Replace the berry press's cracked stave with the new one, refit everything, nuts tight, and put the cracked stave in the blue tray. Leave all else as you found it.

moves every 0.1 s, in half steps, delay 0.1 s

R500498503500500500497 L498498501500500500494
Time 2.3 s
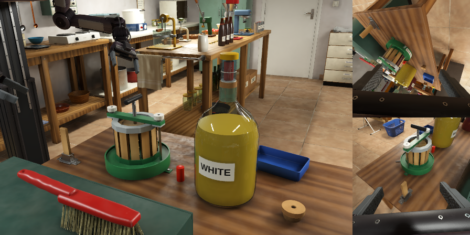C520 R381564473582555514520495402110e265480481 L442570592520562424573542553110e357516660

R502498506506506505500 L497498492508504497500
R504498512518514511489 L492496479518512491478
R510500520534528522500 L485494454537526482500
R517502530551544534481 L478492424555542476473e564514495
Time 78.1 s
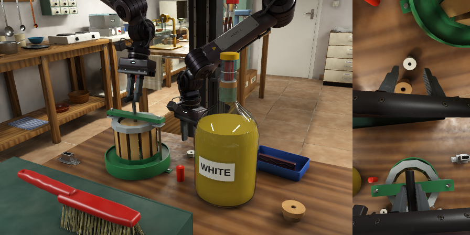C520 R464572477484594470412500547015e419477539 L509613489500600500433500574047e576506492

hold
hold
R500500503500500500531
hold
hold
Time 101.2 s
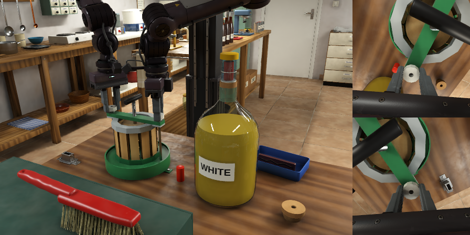C520 R445582489500600501413500450029e413474543 L485582467500600500526500596029e554491478

R498498501500614500500 L500498503500612500500
R498498501500614500500 L500498503500614500500
R498498501500612500500 L500498503500614500500e485468486
R498498501500612500500 L500498503500612500500
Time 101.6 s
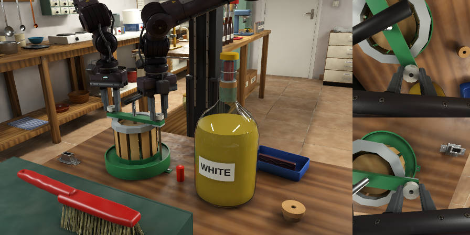C520 R445583489500600500406500533029e412481547 L485583467500600500590500544029e553486476

R498498501500614500500 L500498503500612500500
R497498502500614500500e506520508 L500498503500614500500
R497498502500614500500 L500498503500614500500
R497498502500612500500 L500498503500612500500
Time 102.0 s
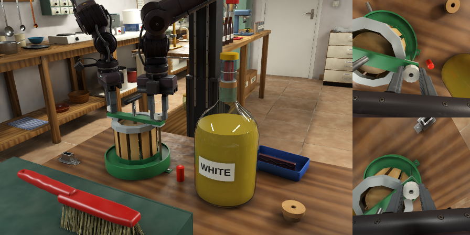C520 R445583489501600500464500593029e413486550 L485583467500600500592500460029e550479473

R497498502500612500500 L500498503500612500500
R497498502500614500500 L500498503500614500500
R497498502500614500500 L500498503500614500500
R497498502500612500500 L500498503500612500500e475466496
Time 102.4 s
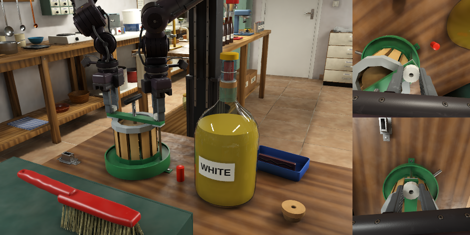C520 R445583488500600500547500588029e415492553 L485583467500600500530500405029e547473471

R498498504500612500500 L498498504500612500500
R498498504500612500500 L498498504500612500500
R498498504500614500500 L498498504500612500500
R498498504500614500500 L498498504500614500500
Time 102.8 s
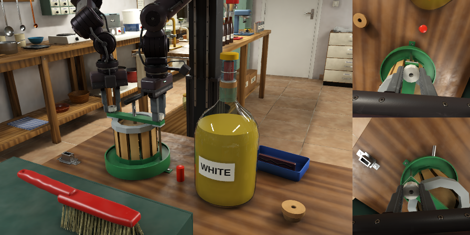C520 R445583488500600500597500523029e418497556 L485583467500600500448500415029e542465470

R498498504500604500511 L498498504500606500511
R498498504500564500500 L501498504500566500500
R498498504500522500500
R501498504500504500500
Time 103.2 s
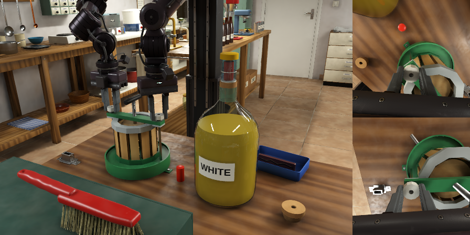C520 R445583488500600500589500454031e421502558 L485583467500600500405500469029e538459471

L500498503
R504498502
hold
L503500500500500500500
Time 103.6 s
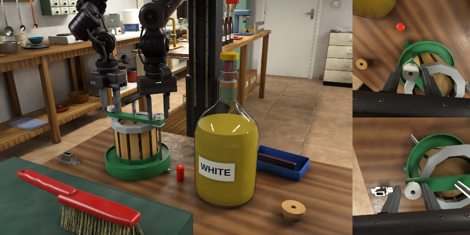C520 R444583489500600500588500453040e421502558 L484583468500600500404500471040e537459471

hold
L501498502
hold
R501498502500492500500 L501498502500492500500
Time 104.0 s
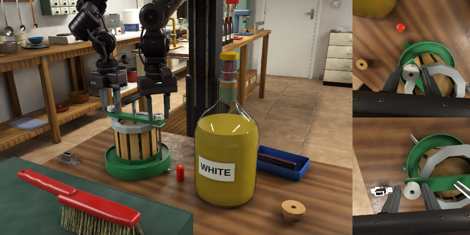C520 R445583489500600500588500453040e421502558 L484583467500600500404500471040e538460471

R501498502500452500500 L501498502500452500500
R501498502500412500500e485476484 L501498502500412500500
R501498502500394500500 L504500502500394500500
R501498502500390500500 L504500502500390500500
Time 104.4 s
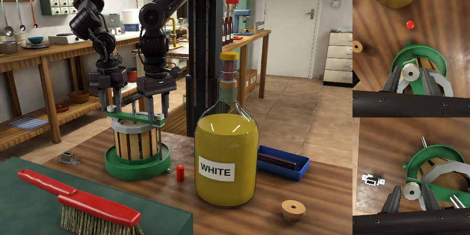C520 R445583489500600500600500496040e419499557 L484583467500600500427500432040e540463470

R502498503500388500500 L501498502500388500500
R501498502500388500500 L501498502500388500500
R500498503500388500500 L501498502500388500500
R500498503500390500500 L502498503500390500500
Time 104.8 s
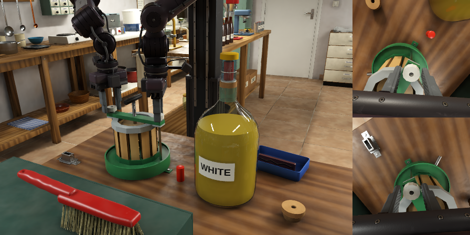C520 R445583489500600500569500572040e416494554 L485583467500600500503500400040e546470471

R501498502500390500500 L501498502499390498500
R501498502500388500500 L501500502499388498500e504526509
R501498502500388500500 L500500503500388500500
R502498503500388500500 L500498503500390500500
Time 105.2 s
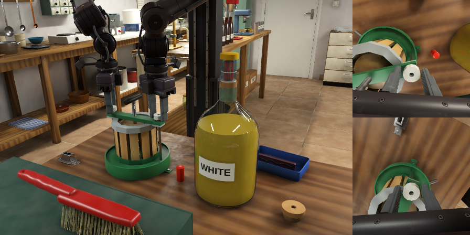C520 R445583489500600500492500600040e414489552 L485583467500600500577500436040e549477472

R502498503499390498500 L502498503500390500500
R501498502499390498500e496468481 L504498502500388500500
R500498503498388501500 L501500502499388498500
R501498502498388501500 L500500503499390498500
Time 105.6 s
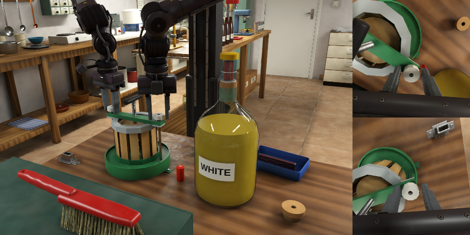C520 R445583489500600500414500551040e412481548 L485583467500600500597499525040e552484475

R501498502500390500500 L500498503500390500500
R501498502500390500500 L501498502498388501500
R501498502500388500500 L501498502500388500500
R502498503500388500500 L502498503500390500500e498518511
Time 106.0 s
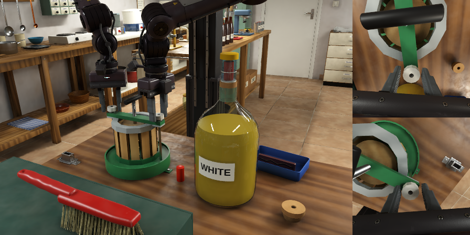C520 R445583489500600500402500480040e412477545 L484583468500600500554500584040e554489477

R501498502500388500500 L501498502500390500500
R500498503500390500500 L500498503500388500500
R500498503500390500500 L501498504500388500500
R501498502500388500500 L502498503500390500500
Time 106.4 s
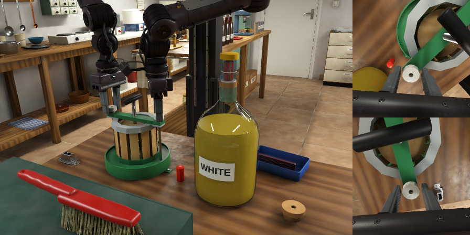C520 R445583489500600500450500413040e413470541 L484583468500600500473500596040e555494480

R501498502500388500500 L501500502500390500500
R501498502500398500479 L501500502500396500479
R500498503500436500500 L501498502500434500500
hold
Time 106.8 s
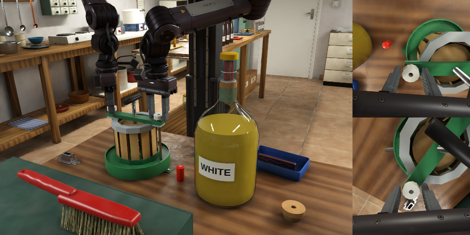C520 R445583489500600500528500404036e416463536 L485583467500600500412500548040e556499485

hold
R501498504500500500500
L500498503500500500500
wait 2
R501500504500550500500 L500498503500550500500
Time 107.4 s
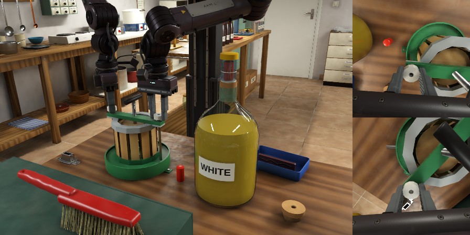C520 R445583488500600500529500404029e416463536 L485583467500600500412500547029e556499485

R501500504500600500500 L500498503500600500500
R501500504500618500500 L500498503500616500500e490470477
R500500503500620500500 L500498503500618500500
R501500502500620500500 L500498503500618500500
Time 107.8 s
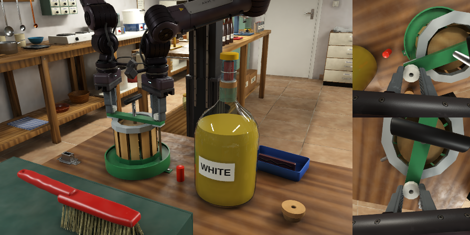C520 R445583489500600500472500404029e414468539 L485583467500600500452500588029e555496482

R501500502500618500500 L500498503500618500500
R501500502500618500500 L500498503500618500500
R500500500500618500500 L500498503500618500500
R498500501500618500500 L500498503500618500500
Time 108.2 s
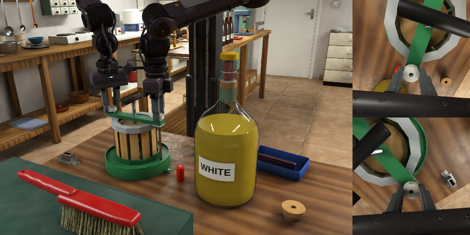C520 R445583489500600500407500463029e412475544 L485583467500600500539500592029e554490478

R498500501500618500500e504526512 L500500503500618500500
R498500501500618500500 L500500503500618500500
R498500501500618500500 L500500503500618500500e485468486
R497500500500618500500 L500500503500618500500
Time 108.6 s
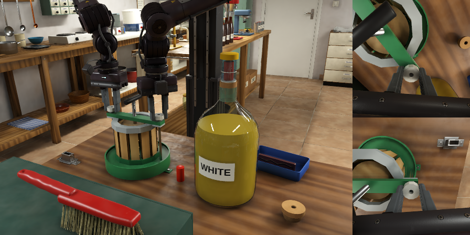C520 R445583489500600500413500549029e412482548 L485583467500600500596500527029e552485475

R496500501500618500500 L500500503500618500500
R496500501500618500500 L500500503500618500500
R497500502500610500500 L500500503500610500500
R497500502500570500500 L500500503500568500500
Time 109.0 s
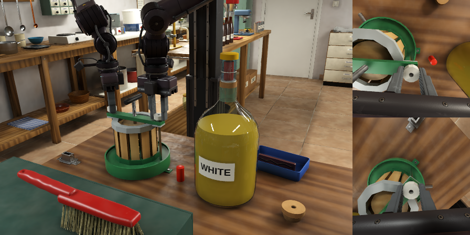C520 R445583489500600500483500599029e414488551 L485583467500600500581500442029e549478473

L500500503500524500500
R495500504500504500500
hold
R495500504500508500500 L500498503500508500500
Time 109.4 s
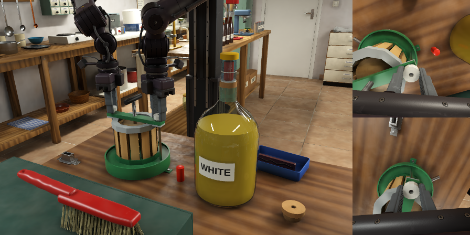C520 R445583489500600500514500599029e414490552 L485583467500600500560500420029e548476472

R495500504500548500500 L500500503500548500500
R495500504500590500500 L500500503500590500500
R495500504500610500500 L500500503500612500500e474466495
R495500504500608500500 L500500503500608500500
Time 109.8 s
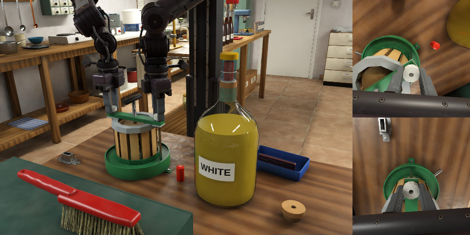C520 R445583488500600499548501588029e415493554 L485583467500600500529500404029e547473471

R496500505502568499500 L500500503500568500500
R496500505502526499500
L500500503500506500500
hold
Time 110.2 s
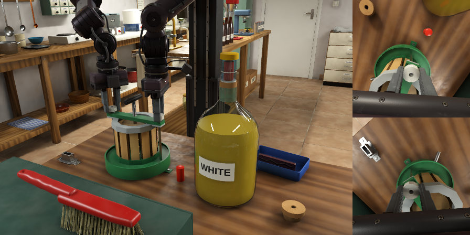C520 R445583488500600499584501554029e417496555 L485583467500600500479500402029e544468470

L500500503500508500500
L500500503500530500500
L500500503500554500500
L500500503500564500500
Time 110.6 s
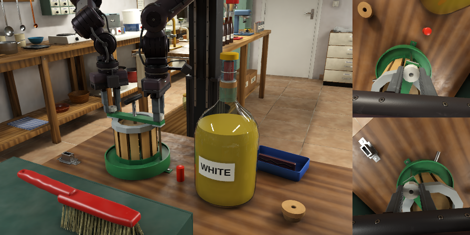C520 R445583488500600499585501553029e417496555 L485583467500600500470500405029e544468470

L500500503499562498500
L500500503499542498500
L500500503500518500500
hold
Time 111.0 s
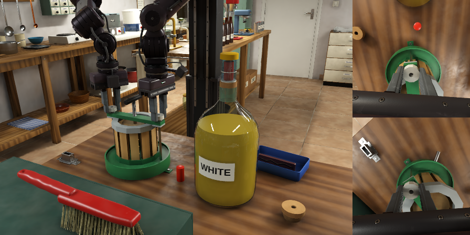C520 R445583488500600499585500553029e417496555 L485583467500600500437500423029e541464470

hold
R496500505500500500521 L500500503500504500521
hold
hold
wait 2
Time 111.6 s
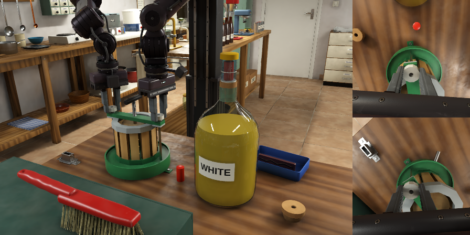C520 R445583488500600499585500553029e417496555 L485583467500600500435500424029e541464470

L500498503
R503498500500500500500
hold
R504488502 L503490500
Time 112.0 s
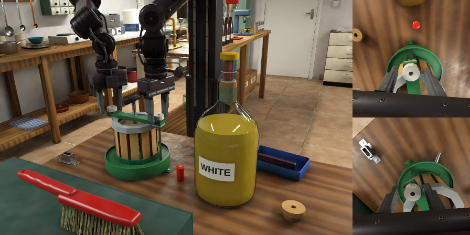C520 R444583489500600500585500553050e417496556 L484583468500600500434500425050e541464470

R502472503e492482489 L503474500
R500448507498500501500e474462489 L506450505498498501500
R500424517495500504500e459446496 L513424510495494504500
R503422540489500506505e448452524 L532422523488486507505
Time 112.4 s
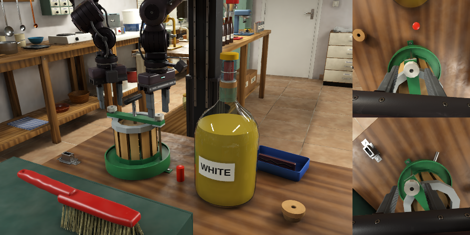C520 R444577489500600499585501553050e414492555 L485577468499600500435499424050e544461469

R504444569480500510500e443470558 L556444541480478513500
R504462589474500515509e440466570 L572462553475470516509
R505466596472500516500e446458568 L578466557474468519500
R506466588474500515500e461470564 L571468552477470520510
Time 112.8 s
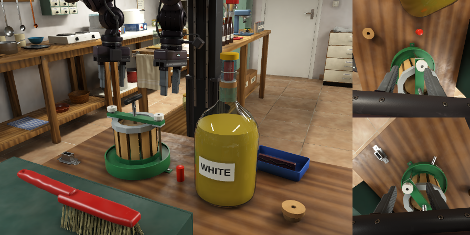C520 R445564502492599485584515552059e401483565 L495564475492599485448483416050e559453466

R505476564480500510500e477484550 L552476539485478516500
R503486538489500506500e488494531 L531486522490488510500
R501494514 L513496508495494504500
hold
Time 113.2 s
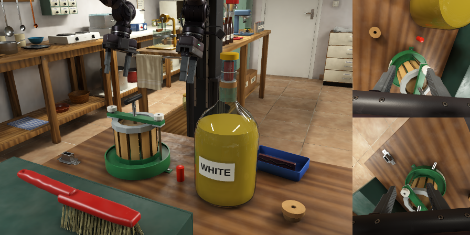C520 R445559516484594470583530548059e395478577 L507559484484594470466466412060e571453467

hold
hold
R504498505
hold
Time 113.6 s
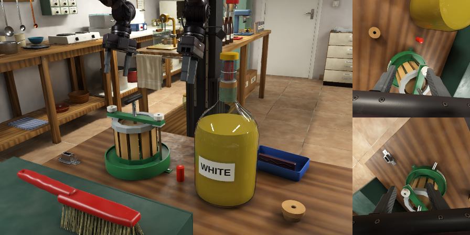C520 R445559516484594470583529548059e395478577 L507559483484594470467466412060e570453467

R504500505 L502498503
hold
hold
R501498502 L501500502
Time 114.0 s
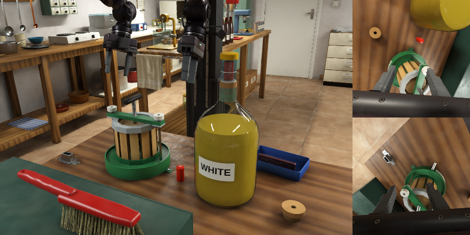C520 R446559517484594470583529548059e395479577 L507559484484594470467466412060e570453467

hold
hold
hold
hold
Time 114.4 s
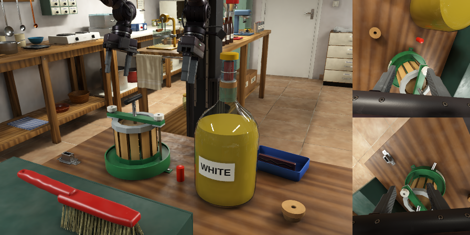C520 R446559517484594470583529548059e395479577 L507559484484594470467466412060e570453467

hold
hold
hold
hold
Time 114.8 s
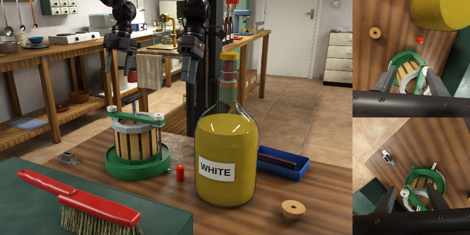C520 R446559517484594470583529548059e395479577 L507559484484594470467466412060e570453467

done
